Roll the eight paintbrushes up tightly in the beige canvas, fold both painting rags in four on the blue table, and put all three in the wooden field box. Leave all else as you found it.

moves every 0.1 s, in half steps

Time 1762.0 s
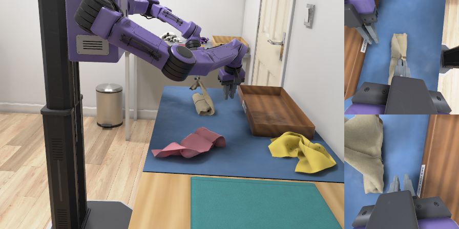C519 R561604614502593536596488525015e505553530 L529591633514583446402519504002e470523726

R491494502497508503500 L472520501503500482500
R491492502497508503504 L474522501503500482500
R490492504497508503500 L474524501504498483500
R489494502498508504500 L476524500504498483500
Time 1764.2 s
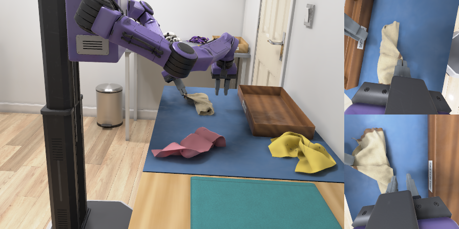C519 R553601616502596528600497504026e506551530 L517609633546577456415552503002e463531728

R500500500500500503500
R500500500500500506500
R498500501501502513500
R498502504503502519503
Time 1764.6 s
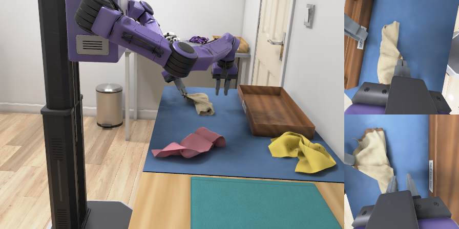C519 R553601616499596528600500503026e507550531 L517609633546577456415552503002e463531728

R495506507504504523500
R494508508504504526500e499504530
R489510509505504527500
R488514511504504529500
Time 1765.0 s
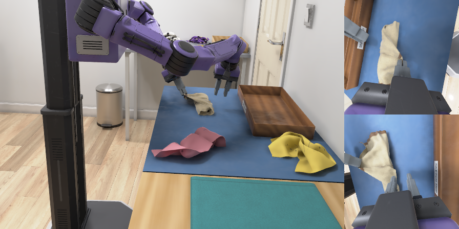C519 R552602617486594530599515501029e507550536 L517609633546577456415552503002e463531728

R486516512504504529500
R488518513504506529503
R486518515504506529500
R485520516504506529500
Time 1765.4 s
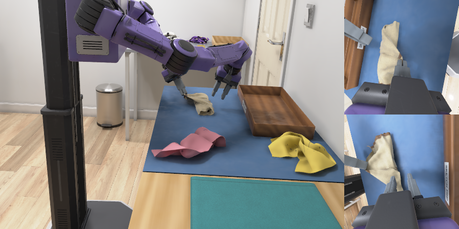C519 R550605619471590533595531499032e507550542 L517609633546577456415552503002e463531728

R482522516505504527500
R482522516505504527503
R482522513504504526500
R483520514502504527500
